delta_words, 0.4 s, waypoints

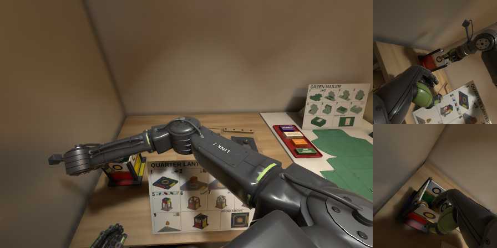R -299 518 329, 0 100 4, 2 -4 100, 44, tips 15 17 124, 24 76 125, 6 76 125, -10 40 64, -22 39 59. L -202 528 96, 62 -8 78, 74 -26 -61, 26, tips 15 -27 124, 21 -67 125, 4 -67 126, -12 -68 122, -27 -70 109. Base. Camera 679, 0 66 75, 100 0 0

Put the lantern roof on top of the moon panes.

R right 1 up 34 open 1t500499500i500499500m500500500r500500501l500500500 L right 0 tipaway 0 close 1t500500500i500500500m500500500r500501500l500500500 B500500500
